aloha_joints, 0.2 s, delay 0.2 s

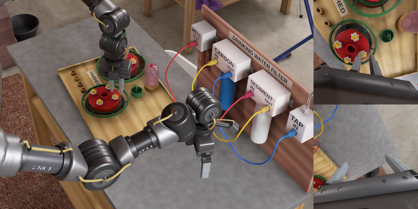R joints 46 -12 -11 61 -2 -108 18, 647 -89 239, 0 0 -100, 0 -100 0, 110. L joints 73 48 -112 90 -55 -11 21, 466 394 100, 0 0 -100, 94 -33 0, 23. Torso joints 900. Camera 354 -1004 1388, 13 70 -70, 98 -18 0
[1.269, 0.842, -1.955, 1.566, -0.959, -0.201, 0.368, 0.21, 0.799, -0.212, -0.185, 1.072, -0.040, -1.892, 0.318, 1.00, 0.900]

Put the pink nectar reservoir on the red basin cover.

[1.337, 0.794, -1.866, 1.286, -1.083, -0.036, 0.769, 0.60, 0.798, -0.212, -0.185, 1.072, -0.040, -1.893, 0.318, 1.00, 0.900]
